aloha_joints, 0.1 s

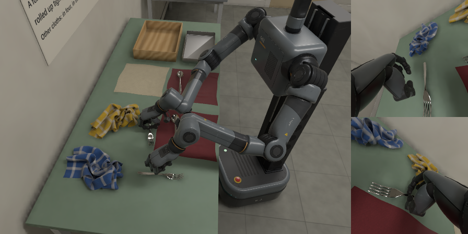R joints 57 3 -55 59 12 -83 81, 675 58 24, 0 0 -100, 93 -36 0, 0, tips 17 36 107, 24 52 109, 6 45 64, -14 42 57. L joints 28 32 -10 94 22 -80 26, 667 319 88, 1 0 -100, -99 -14 -1, 8, tips 17 -29 107, 25 -63 108, 6 -44 75, -13 -40 67. Torso joints 607. Base. Camera 729 864 963, -15 -66 -73, -98 21 1
[0.493, 0.558, -0.177, 1.634, 0.376, -1.403, 0.459, 0.08, 0.017, -0.029, 0.107, 0.025, -0.063, 0.108, 0.006, -0.044, 0.075, -0.013, -0.040, 0.067, 1.003, 0.053, -0.958, 1.037, 0.216, -1.450, 1.417, 0.00, 0.017, 0.036, 0.107, 0.024, 0.052, 0.109, 0.006, 0.045, 0.064, -0.014, 0.042, 0.057, 0.607, 0.000, 0.000, 0.000]

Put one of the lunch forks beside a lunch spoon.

[0.493, 0.558, -0.177, 1.634, 0.376, -1.403, 0.459, 0.08, 0.017, -0.029, 0.107, 0.025, -0.063, 0.108, 0.006, -0.044, 0.075, -0.013, -0.040, 0.067, 1.008, 0.058, -0.947, 1.055, 0.219, -1.469, 1.409, 0.01, 0.018, 0.040, 0.106, 0.024, 0.049, 0.107, 0.006, 0.045, 0.065, -0.014, 0.042, 0.058, 0.607, 0.000, 0.000, 0.000]
